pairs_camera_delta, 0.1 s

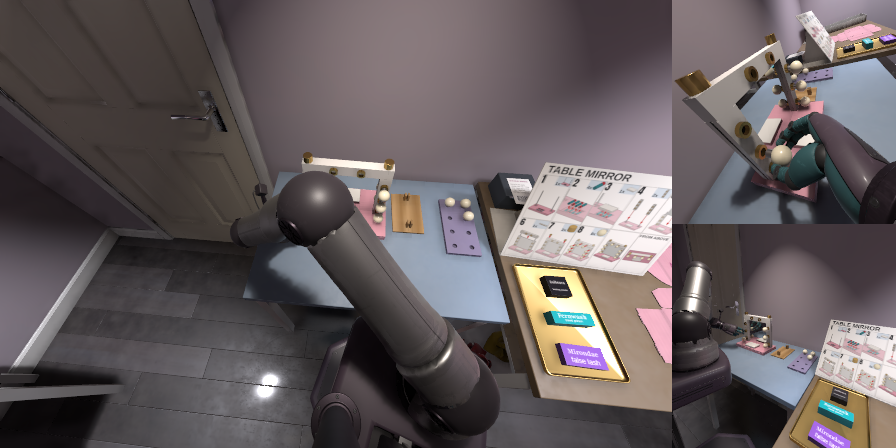R -89 -63 782, 9 -39 92, 99 9 -6, 25, tips 15 25 124, 24 65 125, 6 65 125, -10 43 56, -22 42 51. Base. Camera 745, 0 -53 -85

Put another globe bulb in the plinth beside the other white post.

position x=+2 y=-4 z=+1 rotation rx=-0.9 ry=-0.4 rz=-0.8 grip=-15 thumb thumb_x=+1 thumb_y=+18 thumb_z=-5 index index_x=-1 index_y=-8 index_z=-2 middle middle_x=+0 middle_y=-10 middle_z=-4 ring ring_x=+0 ring_y=-1 ring_z=+0 little little_x=+1 little_y=+0 little_z=+0 | base forward=+0 left=+0 turn_left=+0.0
